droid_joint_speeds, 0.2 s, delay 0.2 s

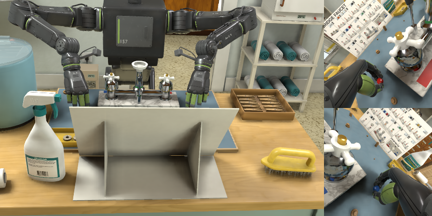R joints 113 49 -116 100 -98 48 -143, 555 -200 26, 0 0 -100, 94 34 0, 11, tips 16 35 124, 23 61 125, 6 62 125, -10 40 65, -21 39 59. L joints 116 51 -119 104 82 -47 38, 540 203 27, 0 -1 -100, -94 34 0, 12, tips 15 -33 124, 24 -59 126, 6 -61 126, -10 -40 66, -21 -39 59. Torso joints 281. Base. Camera 1774 -72 744, -86 11 -50, 9 99 7

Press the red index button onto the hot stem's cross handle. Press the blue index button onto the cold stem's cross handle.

[0.00, 0.00, 0.00, 0.00, 0.00, 0.00, 0.00, 1.00, -0.010, -0.044, 0.029, 0.002, 0.021, 0.009, 0.002, 0.014, 0.010, 0.000, 0.000, -0.006, -0.002, 0.000, -0.008, 0.00, 0.00, 0.00, 0.00, 0.00, 0.00, 0.00, 1.00, 0.007, -0.040, -0.018, -0.001, 0.017, -0.006, -0.004, 0.019, -0.010, 0.000, 0.000, -0.009, 0.004, -0.003, -0.008, 0.000, 0.000, 0.000, 0.00]
